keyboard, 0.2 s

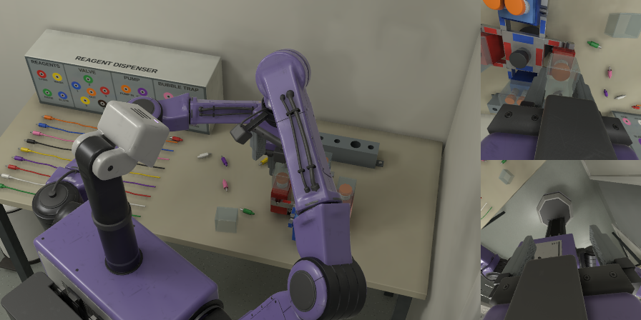R 54 854 797, 0 100 0, 74 0 -68, 94. L 85 1250 1146, 0 100 0, -96 0 27, 45. Base. Camera 1414, -2 72 69, 100 2 0

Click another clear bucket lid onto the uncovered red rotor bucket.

L> a1 f11 s1 e1 x10
